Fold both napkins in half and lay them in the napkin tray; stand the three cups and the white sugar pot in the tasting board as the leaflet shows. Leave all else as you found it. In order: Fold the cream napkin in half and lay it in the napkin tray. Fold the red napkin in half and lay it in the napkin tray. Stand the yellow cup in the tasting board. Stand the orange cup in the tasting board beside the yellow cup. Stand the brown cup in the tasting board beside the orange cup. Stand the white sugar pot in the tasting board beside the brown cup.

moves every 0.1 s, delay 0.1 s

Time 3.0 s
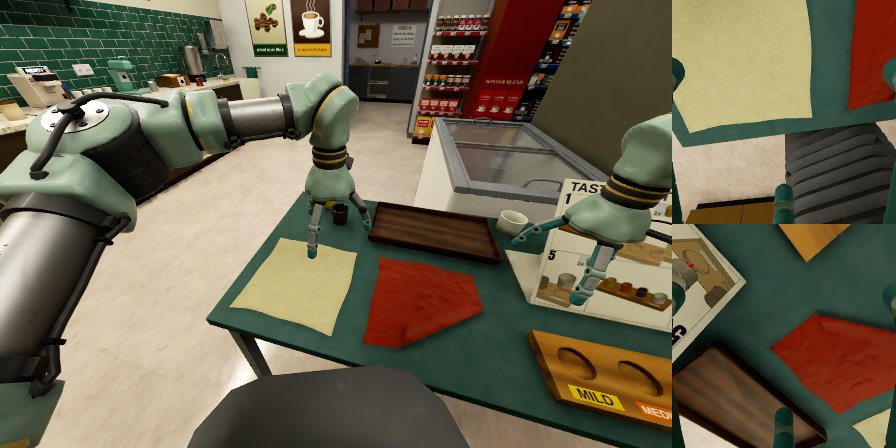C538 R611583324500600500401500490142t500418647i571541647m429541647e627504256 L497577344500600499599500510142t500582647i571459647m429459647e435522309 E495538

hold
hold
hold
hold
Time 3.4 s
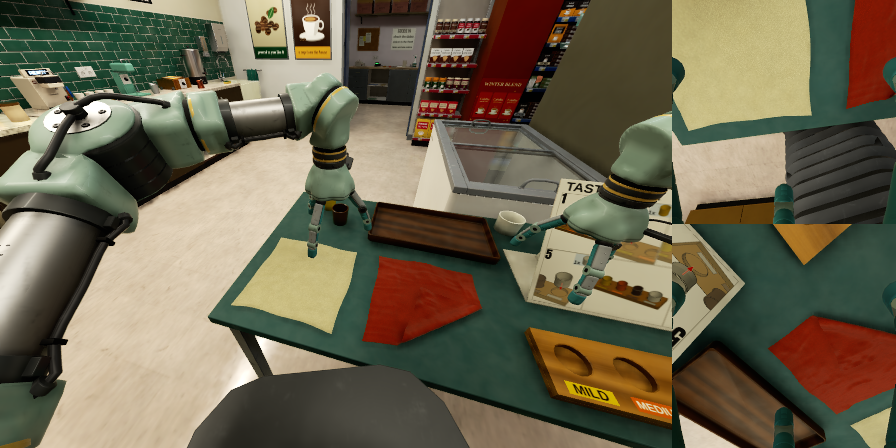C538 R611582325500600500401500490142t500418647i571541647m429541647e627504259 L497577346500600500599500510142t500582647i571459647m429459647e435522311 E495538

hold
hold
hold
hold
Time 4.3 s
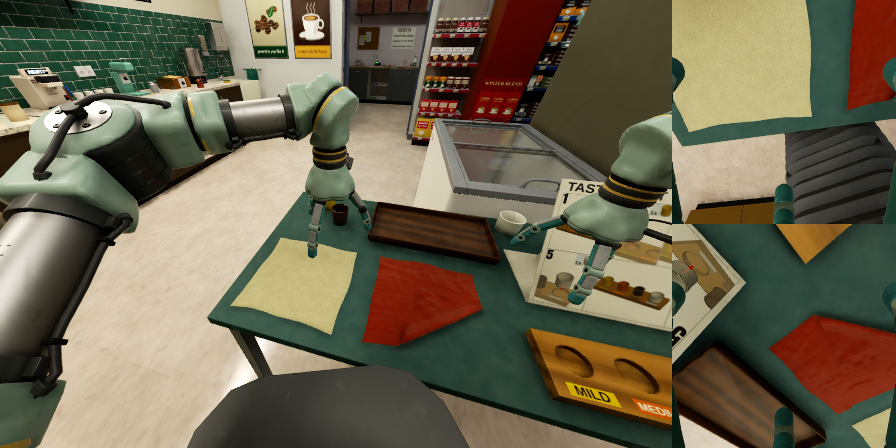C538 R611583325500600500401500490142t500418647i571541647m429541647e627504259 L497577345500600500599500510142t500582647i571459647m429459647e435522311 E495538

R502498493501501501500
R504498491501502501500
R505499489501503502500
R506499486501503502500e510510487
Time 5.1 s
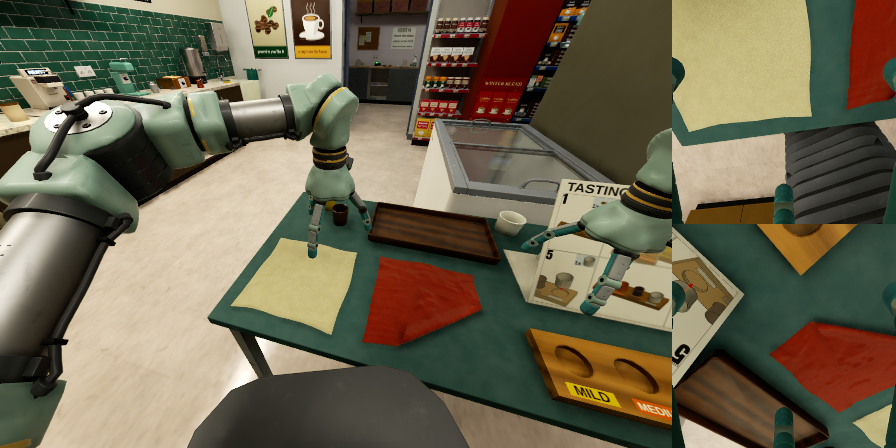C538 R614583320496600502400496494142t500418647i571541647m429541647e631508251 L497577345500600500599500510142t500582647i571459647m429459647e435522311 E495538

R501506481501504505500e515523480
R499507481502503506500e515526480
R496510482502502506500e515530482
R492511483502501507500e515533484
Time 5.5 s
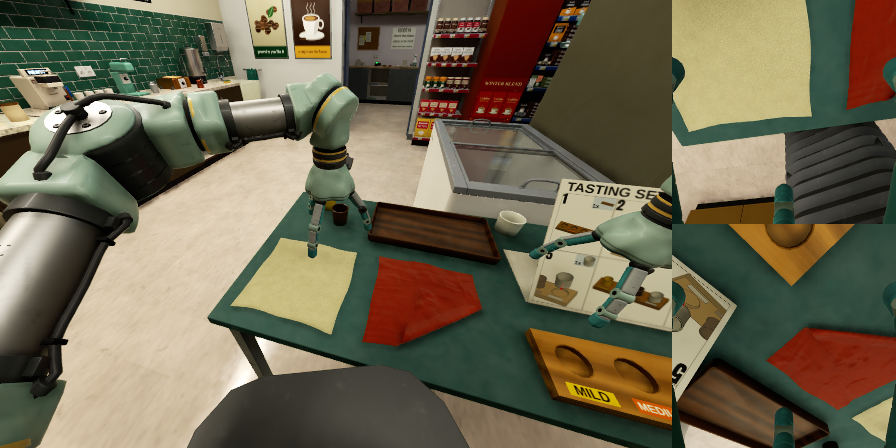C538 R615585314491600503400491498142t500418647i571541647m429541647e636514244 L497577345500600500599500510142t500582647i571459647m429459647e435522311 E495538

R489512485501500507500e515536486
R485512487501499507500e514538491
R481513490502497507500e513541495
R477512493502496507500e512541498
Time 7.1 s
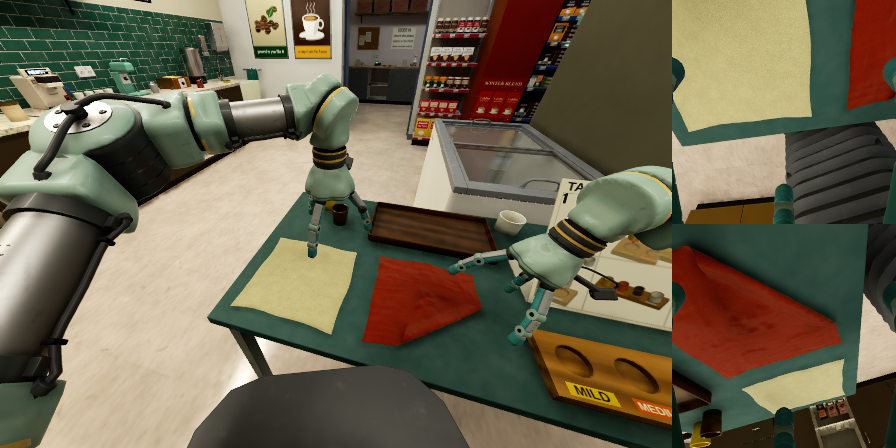C538 R574594315464593501419469450142t500418647i571541647m429541647e641556265 L497577345500600500599500510142t500582647i571459647m429459647e435522311 E495538

R442480507507464495500e465483568 Le502500500
R448479504508466493500e463478561
R454479502507468491500e463472554
R459480500507471490500e462467547
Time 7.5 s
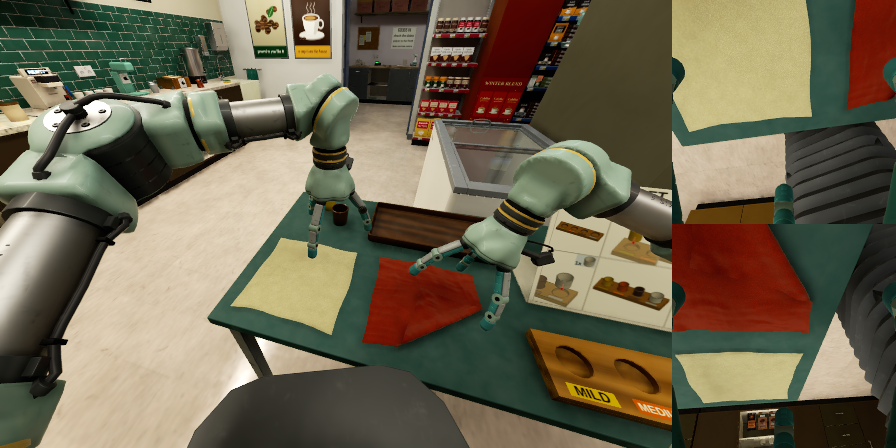C538 R554588318470595494447478418142t500418647i571541647m429541647e628550291 L497577345500600500599500510142t500582647i571459647m429459647e435522311 E495538

R464480499507474490500e462465540
R470482498506477489500e465466533
R475483497506480489500e467468527
R479485497505482490500e469470522
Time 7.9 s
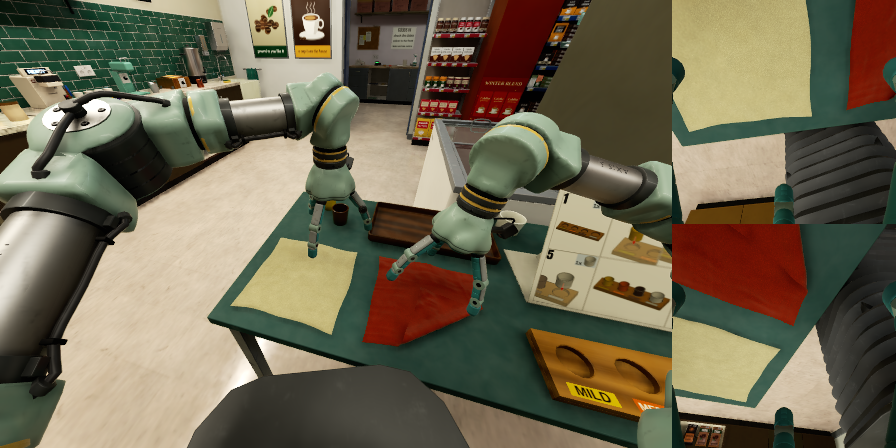C538 R544583318481598494468488406142t500418647i571541647m429541647e619542300 L497577345500600500599500510142t500582647i571459647m429459647e436522311 E495538

R483487497505485491500e473474517
R486489497504488492500e476476513
R489491497504491493500e481479509
R492493497503493495500
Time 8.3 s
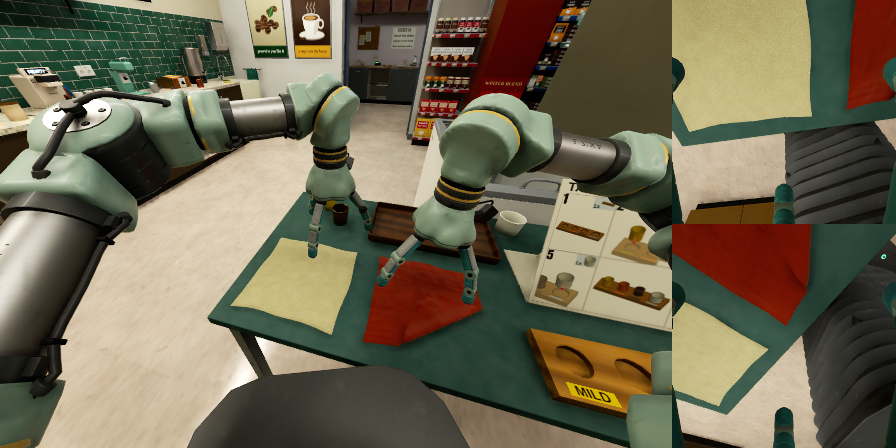C538 R539579318492600497484496401142t500418647i571541647m429541647e611533306 L497577345500600500599500510142t500582647i571459647m429459647e436522311 E495538

R495495498
R497497498501497498500
R498497499500499499500
hold
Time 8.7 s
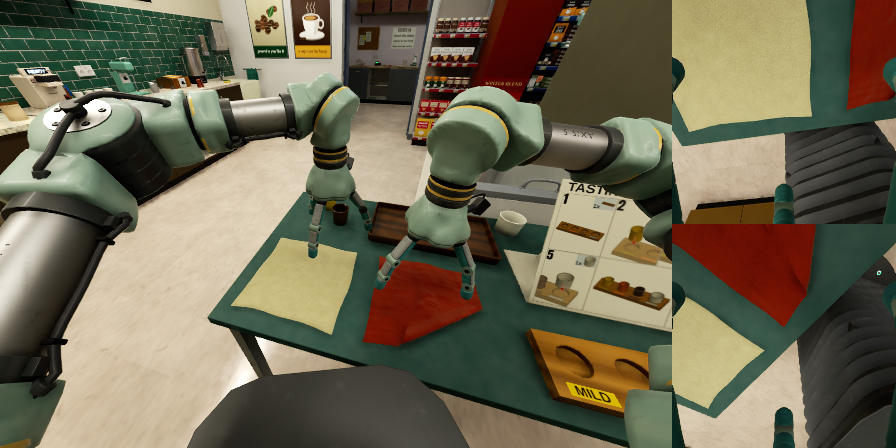C538 R538578317497600499490499400142t500418647i571541647m429541647e608529307 L497577345500600500599500510142t500582647i571459647m429459647e436522311 E495538

R499498499
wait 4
R498498498
hold
hold
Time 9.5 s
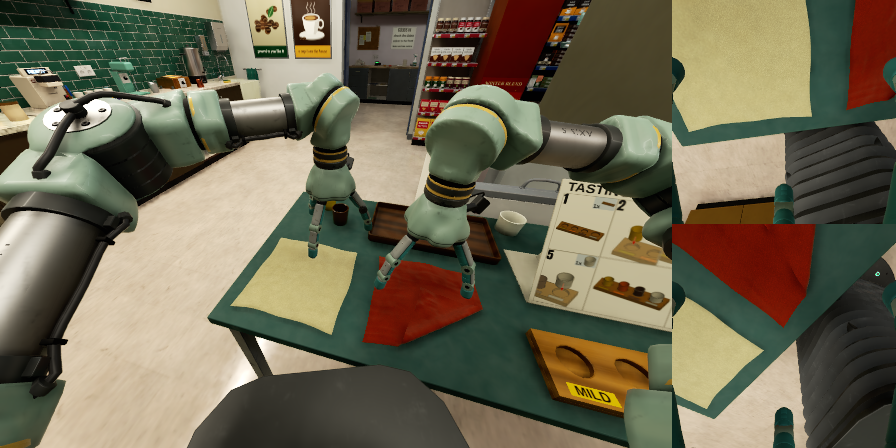C538 R537577317497600499490498400142t500418647i571541647m429541647e607529307 L497577345500600500599500510142t500582647i571459647m429459647e436522311 E495538

R499498498
R499498498
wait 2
R494501498500498500500t500508500i493496500m507496500 L494501497500499500500t500492500i493504500m507504500
R489504498500496500500t500512500i490494500m510494500 L488504495500498500500t500488500i489506500m511506500
R483508497500493500500t500511500i490494500m510494500 L480508492500497500500t500489500i490506500m510506500
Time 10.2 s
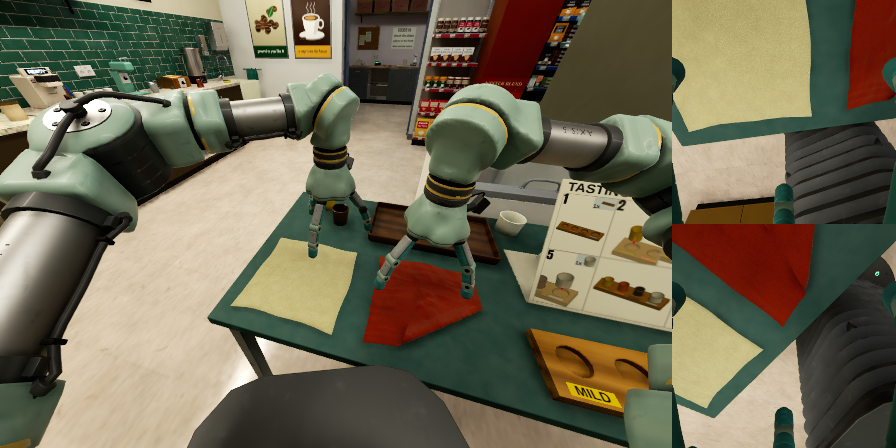C538 R537577317497600499491498400138t500423647i567538647m433538647e606529308 L497577345500600500599500510138t500577647i567461647m433461647e434522311 E495538

R478510497500492500500t500508499i491495499m509495499 L474511491500496500500t500491500i491505500m509505500
R473513496500490500500t500506500i491495500m509495500 L468514488500495500500t500494500i490506500m510506500
R469516496500488500500t500505500i491495500m509495500 L464516487500494500500t500495500i490506500m510506500
R466518496501486500500t500506500i490494500m510494500 L460518485499494500500t500495500i491505500m509505500
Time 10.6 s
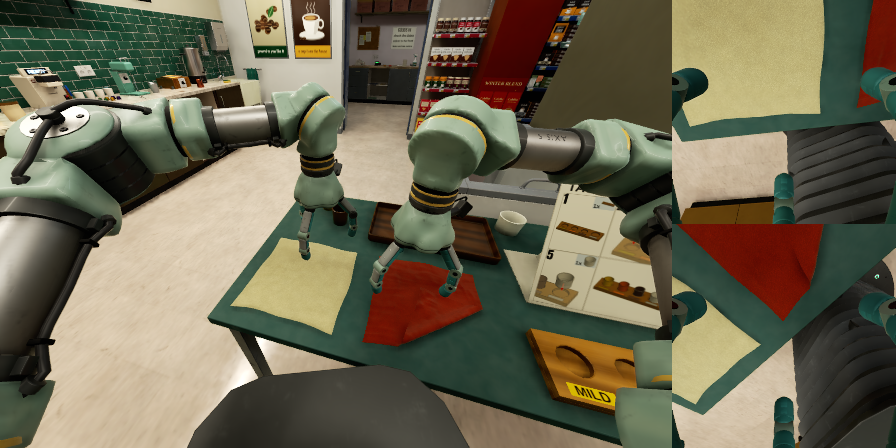C538 R531580316498600498499498400114t500433647i556532647m444532647e602530311 L490580343500600500599500514114t500566647i556468647m444468647e428524310 E495538

R463519495501485500500t500507500i490494500m510494500 L459518485499493500500t500493500i490506500m510506500
R462519495500485500500t500508500i490494500m510494500 L458519485499493500500t500492500i490506500m510506500
R462519495500485500500t500508500i490494500m510494500 L458519485499493500500t500492500i490506500m510506500e459519490
R462520495500485500500t500508500i490494500m510494500 L457520484499493500500t500492500i490506500m510506500
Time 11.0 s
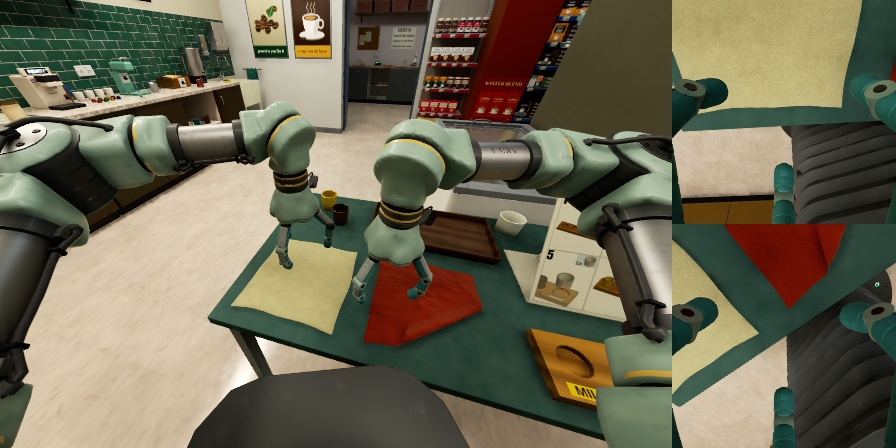C538 R521586315498600499514499401091t500442647i544525647m456525647e592532317 L478586339500600499598500521091t500558647i544475647m456475647e415527308 E495538

R462520495500485500500t500508500i490494500m510494500 L457519484500493500500t500491500i490506500m510506500
R462520495500485500500t500509500i489494500m511494500 L458519484500493500500t500492500i489506500m511506500
R462520495500485500500t500511500i495497500m505497500 L458519484500493500500t500489500i495503500m505503500
R463520495500485500500t500512500i495497500m505497500 L458519484499493501500t500488500i495503500m505503500
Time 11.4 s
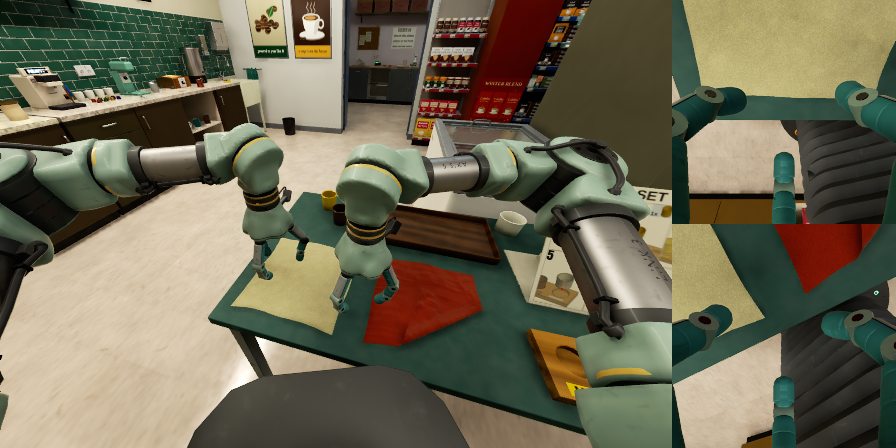C538 R508594314499600498531498405062t500453647i531518647m469518647e577536324 L464593333500600499596500529062t500547647i531482647m469482647e400534302 E495538

R463521496501485500500t500512500i497498500m503498500 L458520485499493501500t500488500
R464523496501485501500t500501499i496498499m504498499 L459521485499493501500t500498499i496502499m504502499
R466525496500486501500t500504499i492495498m508495498 L461523486500494500500t500496498i492505497m508505497
R471527496500488501500t500501500i499500500m501500500 L465526487500494500500t500498499i498501499m502501499
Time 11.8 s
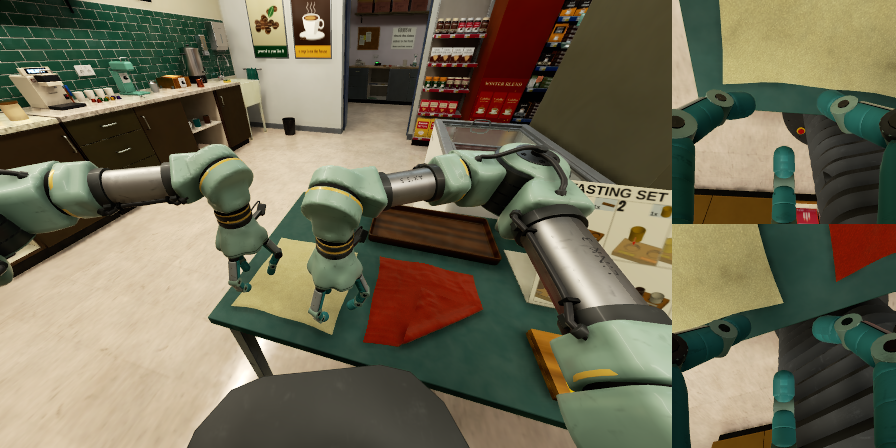C538 R498600313499600498544498410050t500464647i527516647m473516647e567539326 L453599330500600498594501535050t500536647i527484647m473484647e391537297 E495538

R477528497500490500500t500506499i496498499m504498499 L470528488499495500500t500494499i496502499m504502499
R484527497500493500500t500502501i503502501m497502501 L478528491t500492499i494503498m506503498
R490524498501495500500t500501500i500500499m500500499 L486527493500498500500t500491498i491505497m509505497
R495519498t500501501i503502501m497502501 L493522496t500502501i504498501m496498501
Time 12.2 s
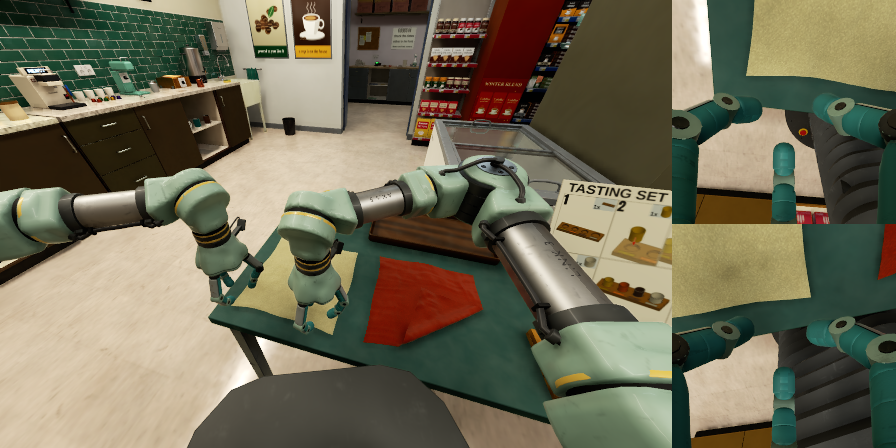C538 R490609312500600498555498416042t500468646i524514646m476514646e559544328 L443608326500600497591501541038t500531645i522487645m478487645e383543290 E495538

R498515499 L497518498500499501500t500504502i508496503m492495503
R500509499 Lt500504502m491495503
L500505499
hold
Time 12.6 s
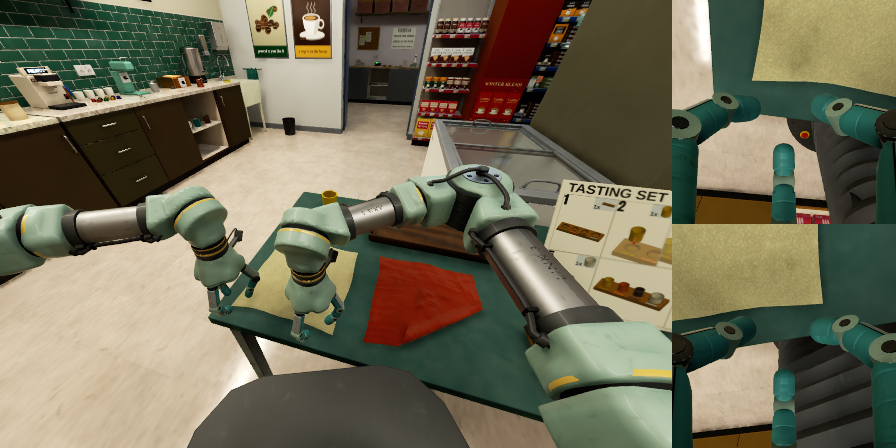C538 R488614312500600498557499418046t500469647i526515647m474515647e557548328 L440614325500600497591501542044t500531646i526485646m474485646e382547289 E495538

Li501499500
hold
hold
R501499499
hold
R502499499 L502497499
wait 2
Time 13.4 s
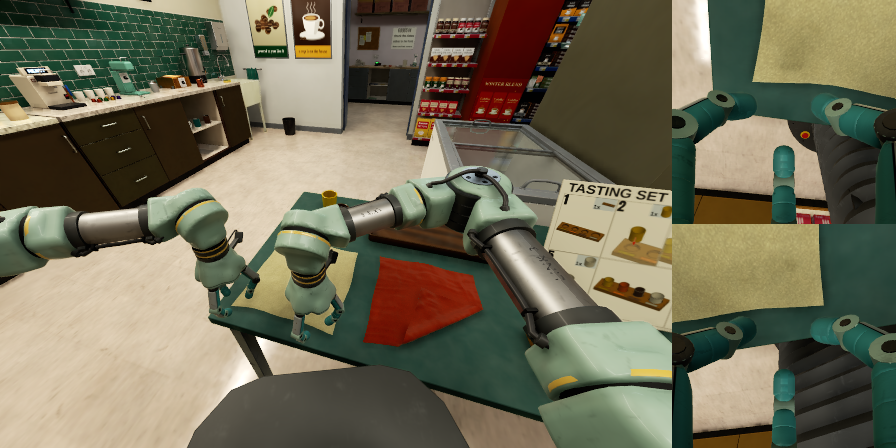C538 R488615312500600498557499418046t500469647i526515647m474515647e557548328 L440615325500600497591502542046t500531647i527484647m473484647e382547290 E495538

R502499499
hold
hold
R503508503499500501500 L504508502
R504517507 L507517506
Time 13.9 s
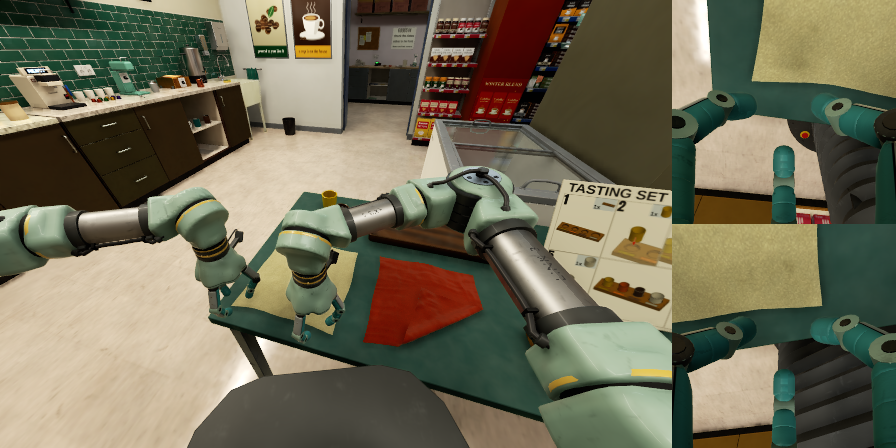C538 R489615312500600498557499418046t500469647i526515647m474515647e557548328 L441614325500600497591502542046t500531647i527484647m473484647e382547290 E495538

R504525509 L509525508
R504527507 L508527507500500499500
R503523504 L506524505
R502518501 L503518501
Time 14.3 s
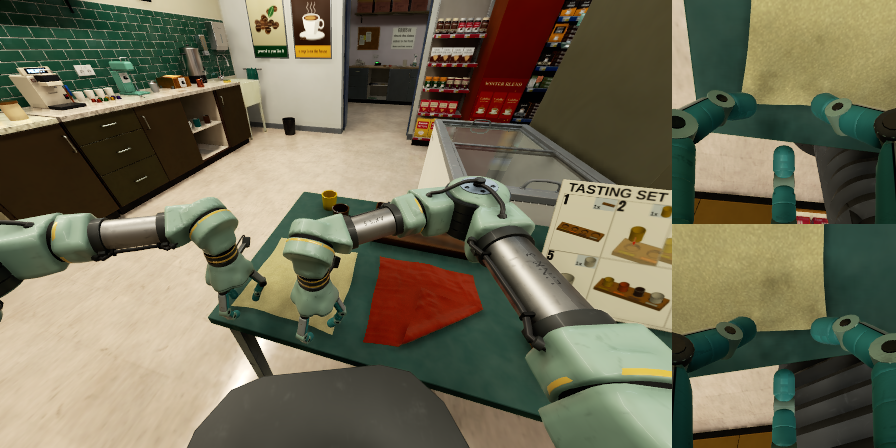C538 R489622314499600497557498418046t500469647i526515647m474515647e558552328 L443622328500600497591501542046t500531647i527484647m473484647e384551292 E495538

R501510500 L501510500
L501505499
hold
hold
